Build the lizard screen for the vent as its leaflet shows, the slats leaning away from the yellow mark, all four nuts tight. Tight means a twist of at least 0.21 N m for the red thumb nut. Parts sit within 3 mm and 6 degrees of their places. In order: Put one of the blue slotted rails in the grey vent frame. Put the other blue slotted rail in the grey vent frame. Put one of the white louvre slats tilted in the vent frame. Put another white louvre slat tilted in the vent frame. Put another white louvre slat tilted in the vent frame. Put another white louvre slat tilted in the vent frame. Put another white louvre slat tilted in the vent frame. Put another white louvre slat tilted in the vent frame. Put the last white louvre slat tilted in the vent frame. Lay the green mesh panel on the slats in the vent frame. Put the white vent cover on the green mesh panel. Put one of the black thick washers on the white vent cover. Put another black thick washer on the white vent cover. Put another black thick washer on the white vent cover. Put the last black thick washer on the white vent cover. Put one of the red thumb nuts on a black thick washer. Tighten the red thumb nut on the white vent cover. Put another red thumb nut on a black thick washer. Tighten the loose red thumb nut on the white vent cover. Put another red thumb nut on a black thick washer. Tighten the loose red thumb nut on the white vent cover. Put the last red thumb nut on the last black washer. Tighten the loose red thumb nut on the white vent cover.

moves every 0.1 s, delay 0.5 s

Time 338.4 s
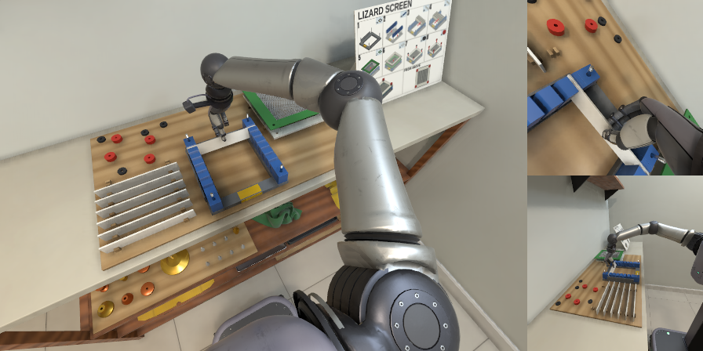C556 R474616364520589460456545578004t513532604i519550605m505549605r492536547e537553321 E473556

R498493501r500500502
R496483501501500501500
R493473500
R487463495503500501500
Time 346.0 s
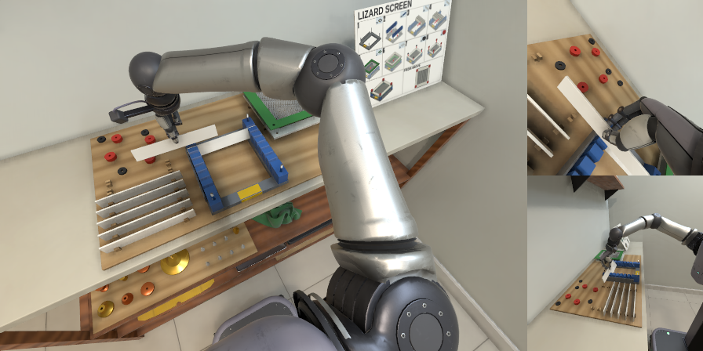C556 R450601350512596476457527586000t513532604i520544605m505544605r492535547e526542317 E473556

R520516510
R509513504
R502508500
hold
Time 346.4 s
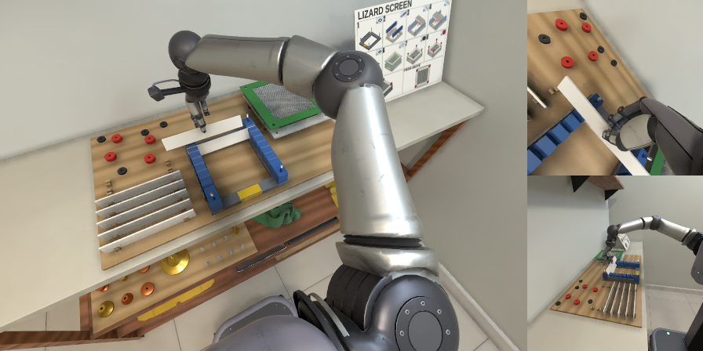C556 R466601359518591463459541582000t513532604i520544605m505544605r492535547e533545319 E473556

hold
hold
hold
hold
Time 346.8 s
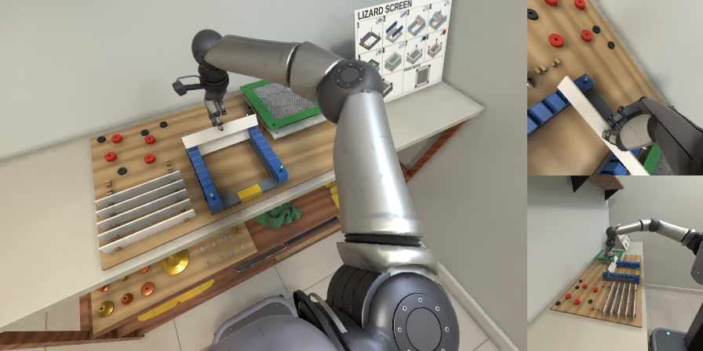C556 R474606364522588457461548578000t513532604i520544605m505544605r492535547e535549320 E473556

hold
R499499498
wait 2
R500504498502498502500
R500509496503497504500
R501512495
R502511494
R502508495501499501500
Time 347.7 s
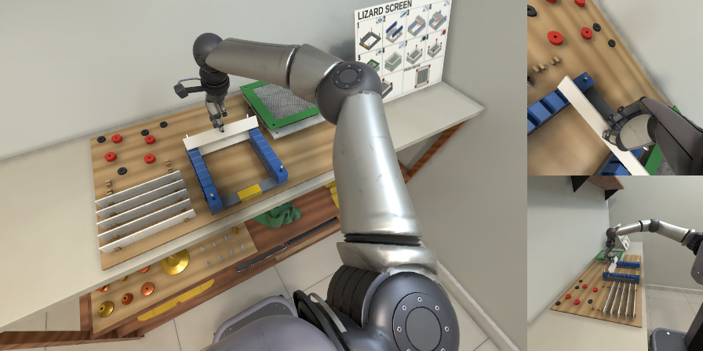C556 R474607364522588457461548578000t513532604i520544605m505544605r492535547e535549320 E473556

hold
R500501498
hold
hold
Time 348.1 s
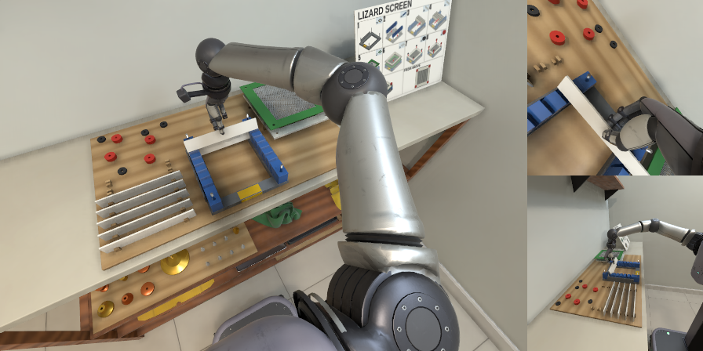C556 R474609363520589460458545579000t513532604i520544605m505544605r492535547e538550321 E473556

R500499498502500501500
R500500497505500502500
R502502496508500504500
R502503495511500505500e521497497
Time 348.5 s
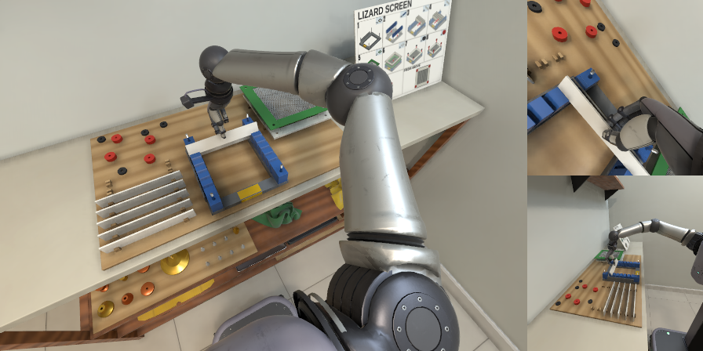C556 R475611363520590460457544579000t513532604i520544605m505544605r492535547e539550321 E473556

R503504494513500506500e524498497
R502504494514500507500
R502504494515500508500
R502504494515500508500t502512495r500501500
R502505493515500507500
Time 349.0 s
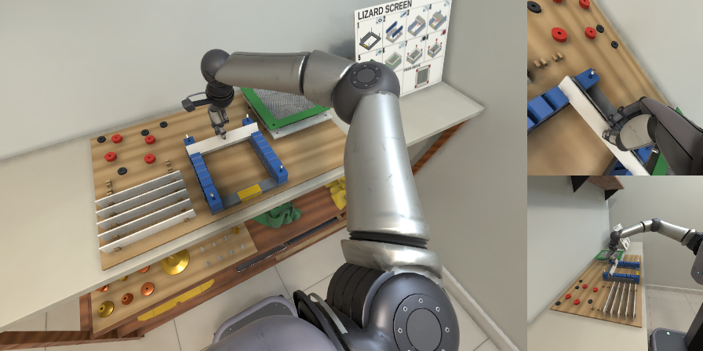C556 R475612362517592465456539581000t513532604i520544605m505544605r492535547e541549320 E473556

R502506492514500507500
R501506493512500506500
R501505494509500505500
Rt502511496i498493497
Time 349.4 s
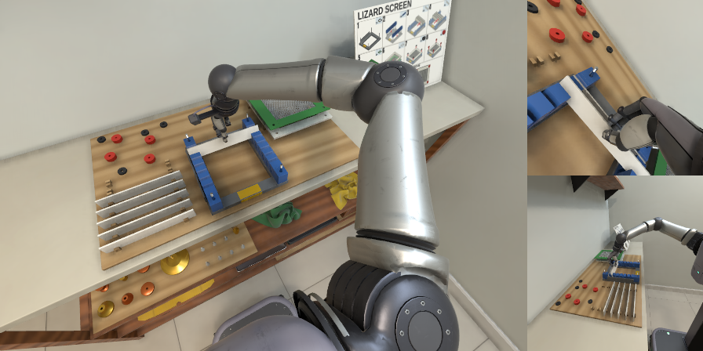C556 R476614361509598482453520586000t513532604i520544605m505544605r492536547e550548319 E473556

hold
hold
hold
hold
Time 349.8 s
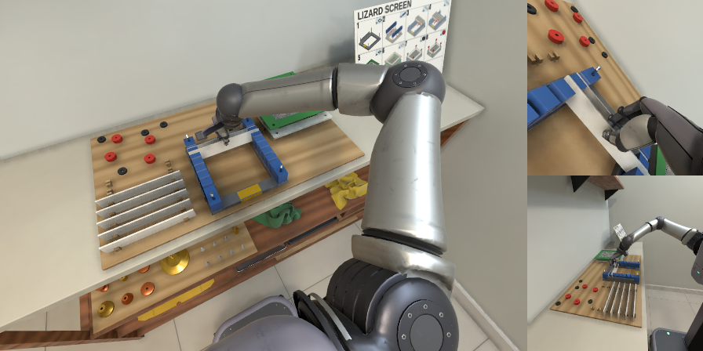C556 R476616360502600495453505588000t513533603i520545605m505544605r492536547e555547318 E473556

R500500498t501506498i499496498m500496498
R500500497t500499500i500499500m500499500
Rt500498500i500501500m500501500
R500499497t500497500i500502500m500502500
Rt500496500i500503499m500504499
R500499498t500496500i500504499
Rt500499500m500504499
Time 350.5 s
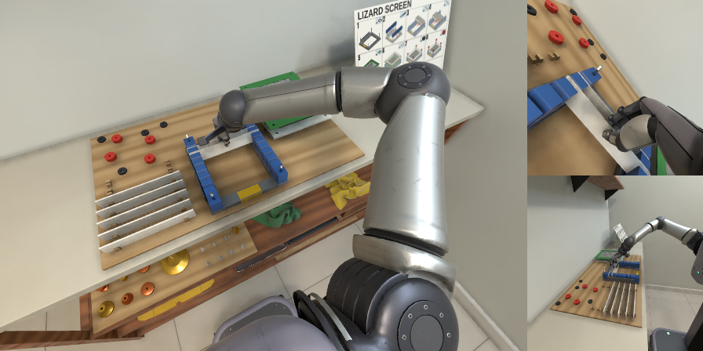C556 R477616359501600497453503588000t513533603i520545605m506545606r492536547e556547317 E473556

Rt500501500
Rt500499500i500504500m499509500r500499502
R499497501t500497501m499509500r500499504
R498493502t500496501m499509500r500499504
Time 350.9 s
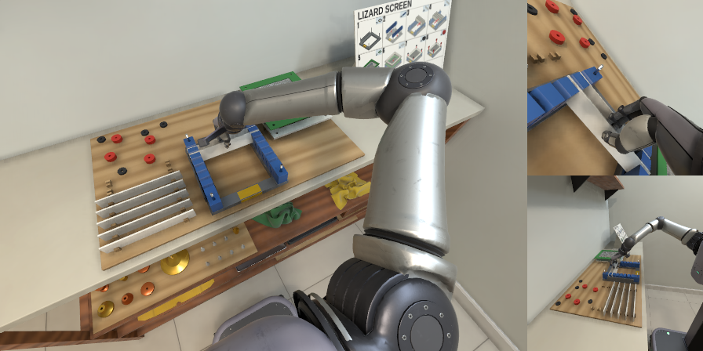C556 R477616359501600497453503588005t513530603i520548605m506547606r492536547e556547317 E473556

R494485502r500499505
R488479500m500507502r500499504
R478479490500500500500m501499501r500499503
R468481481t500499500m501497500r500499502e477491502
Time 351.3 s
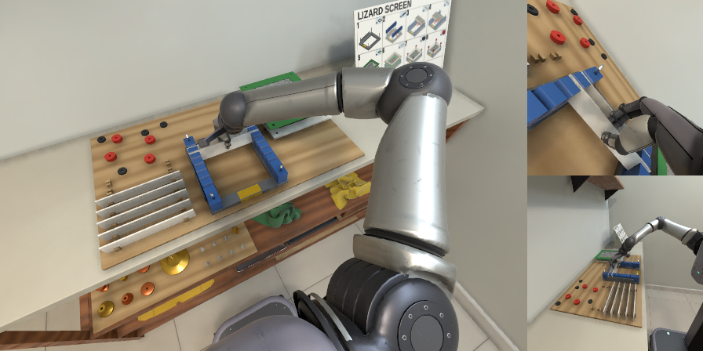C556 R477616359501600497453503588011t513528603i520553605m505551604r492536548e556547317 E473556

R459488473501501500500m500496500
R454494470
R452498468
R451499468501501501500
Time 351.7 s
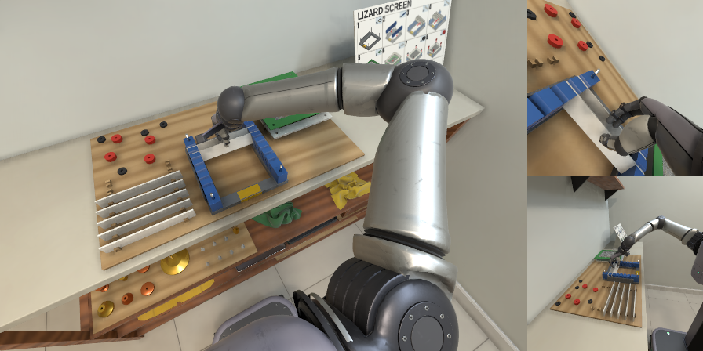C556 R475612359501600497453503588019t513525604i520554605m505559605r492534554e554545317 E473556

R452499467e456496499
R452499467e455499497
R452499467e454500495
R451500467e453500492
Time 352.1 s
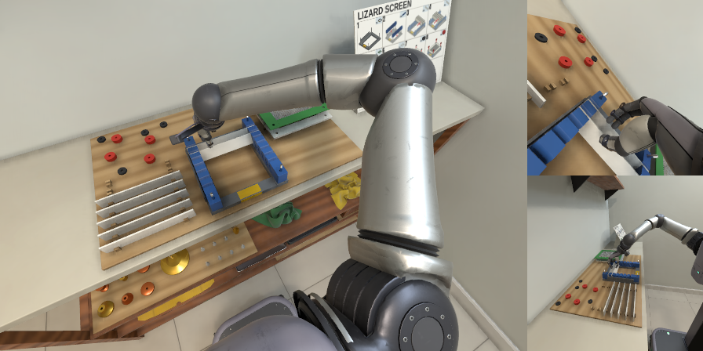C556 R464608353501600498453502588018t513524604i520554605m505555605r492533555e546543318 E473556

R451499467501501500500e452501490
R452501468e453503488
R457506470e456507488
R464512475
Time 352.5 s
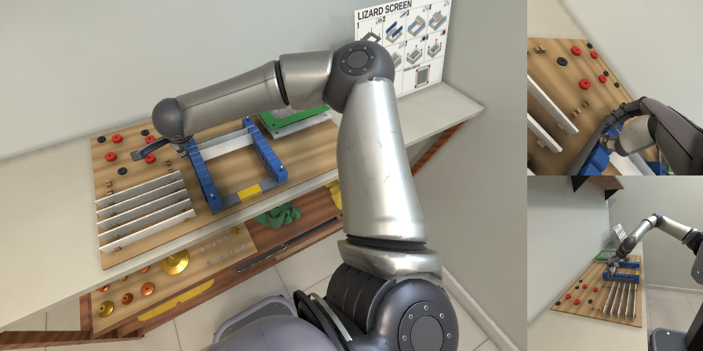C556 R449608343500600499454501589018t513524604i520554605m505555606r492533555e532541317 E473556

R474515482
R484515488
R492510494
hold
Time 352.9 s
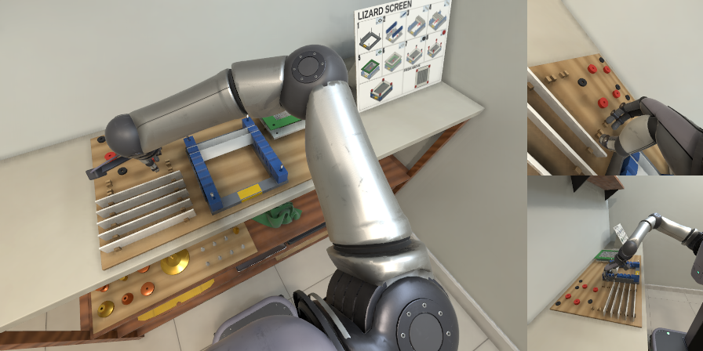C556 R432609332501600499455501589018t513524604i520554605m505555606r492533555e514542314 E473556

hold
hold
hold
hold
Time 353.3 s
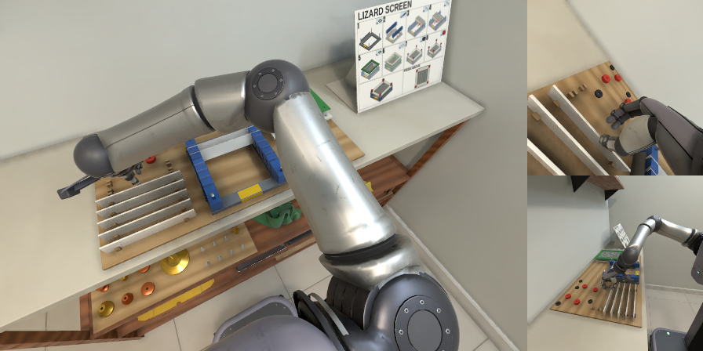C556 R424613326501600499455501589018t513524604i520554605m505555606r492533555e506544311 E473556

hold
hold
R500500500
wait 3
R501507499
R501514498
R501519498
R500518498
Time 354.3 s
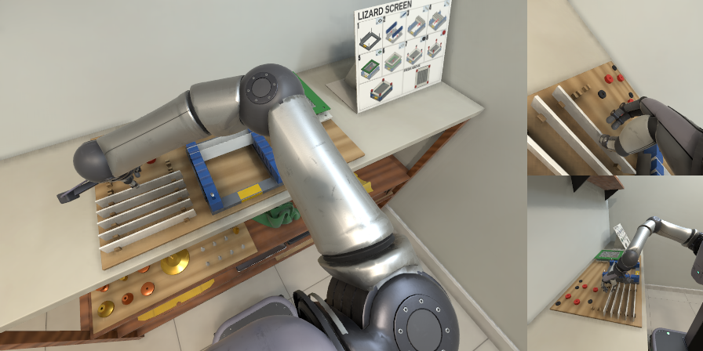C556 R424614326500600500455501589018t513524604i520554605m505555606r492533555e506545311 E473556

R500513499
hold
hold
hold
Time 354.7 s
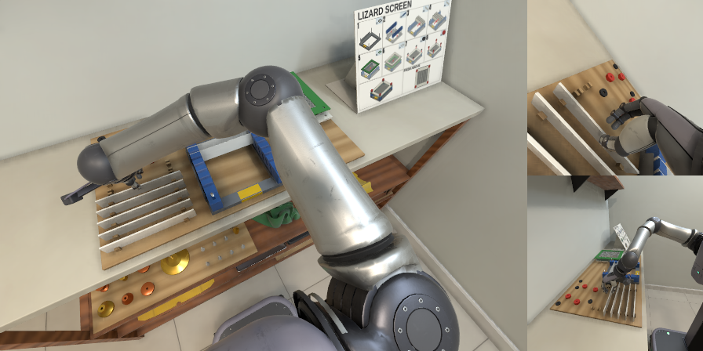C556 R424617326501600500455501589018t513524604i520554605m505555606r492533555e506545311 E473556

hold
Rt500504501i499497501m500494500
hold
Rt500504500i500496500m500494499
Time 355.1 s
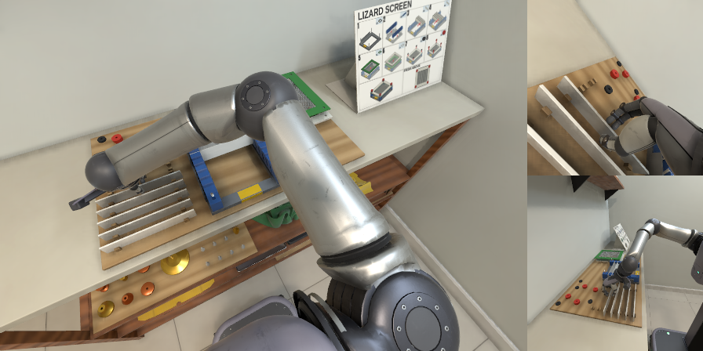C556 R424621326501600499455501589018t513524604i520554605m505555606r492533555e505547312 E473556

Rt500506500i500494500m500494500
Rt500506500i500494500m500495500
Rt500506500i500494500m500495500
Rt500505499i500494499m500499499
Rt500506498i499497499m500497498
Rt501512496i499496498m500495497r500500498
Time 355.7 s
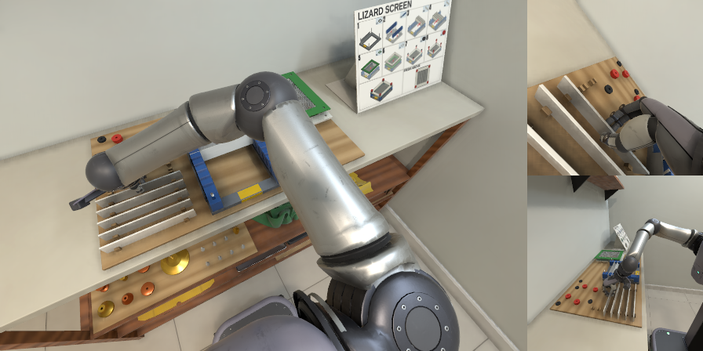C556 R424621326501600500455501589009t513528605i520551605m505549605r492533555e505547312 E473556

Rt501515494i498494497m500492496
R500498499r500500497
R500495499t501515494i498493497m499492496
R500486499r500500498
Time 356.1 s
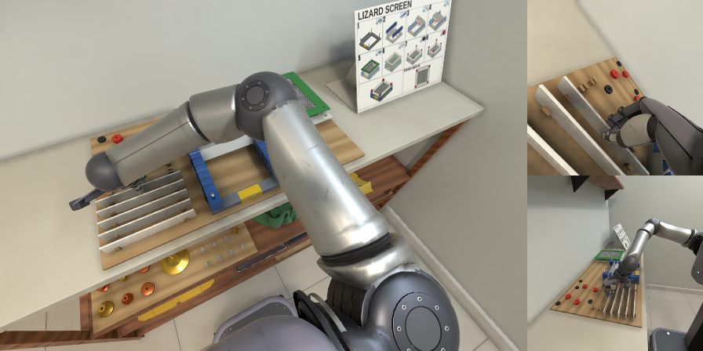C556 R424621326500600500455501589001t513532605i520545606m505545606r492533555e505547312 E473556

R500475499r500500498e506490499
R501463500e509486499
R503453501r500500498e513481498
R511453506497501499500e519482501
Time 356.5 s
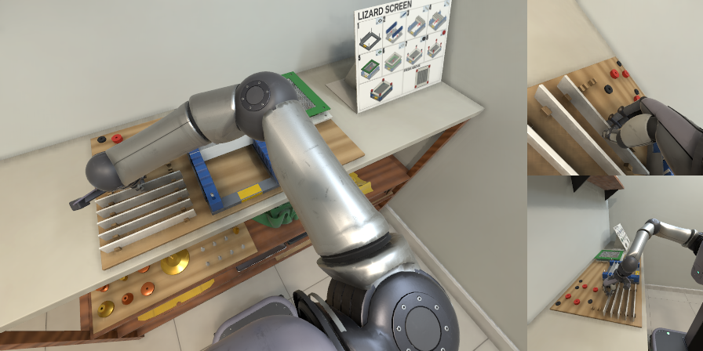C556 R424621326501600500455501589000t513533605i520545605m506545605r492534553e505547312 E473556

R524462514494501497500r500501498e528486506
R536475522491500496500e536493511
R544487527490500495500e540499514
R548494530489500494500r500501499e541504514
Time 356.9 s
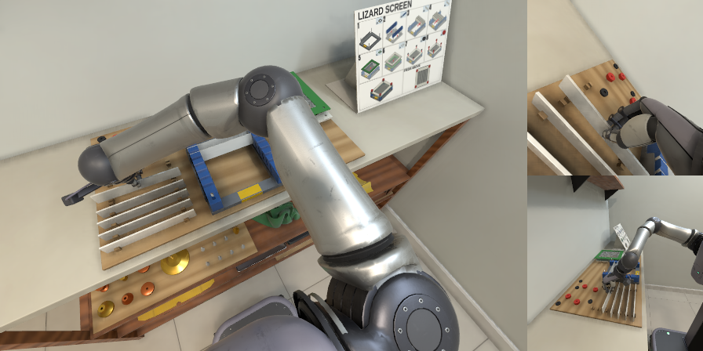C556 R424613326500600500455501589000t513533604i519545605m505545605r492534551e507543311 E473556

R549498531488500494500
R549500531488500494500
R549500531488500494500
R549500531488500494500r500501499e532509507
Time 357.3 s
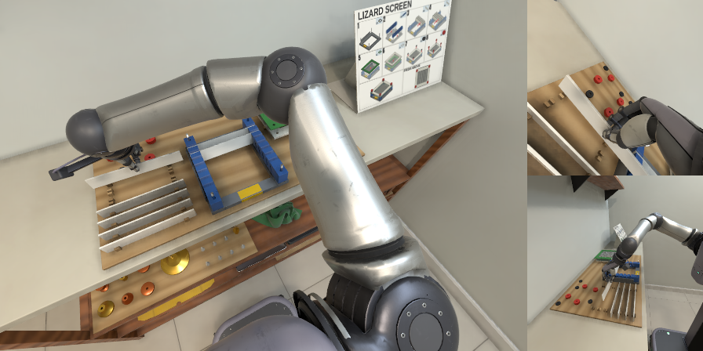C556 R430602330503600495456506589000t513533604i519545605m505545605r492534549e514540313 E473556

R549500531488500493500e529511506
R549500530488500493500e525513506
R549500530488500493500
R546503528488500494500
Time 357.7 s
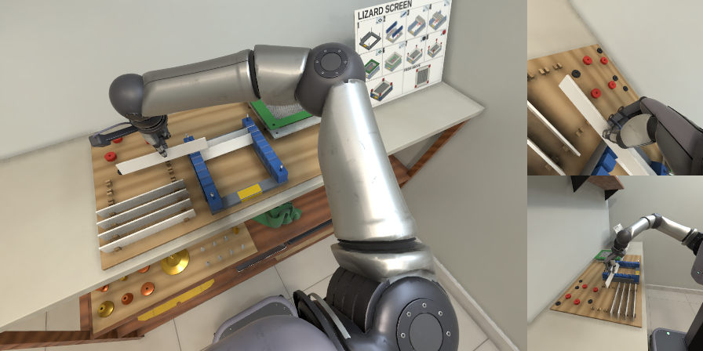C556 R447601340509598481456521587000t513533604i519545605m505545605r492535548e529542317 E473556

R541507526490500495500
R532512519492500496500
R519515512
R509513504
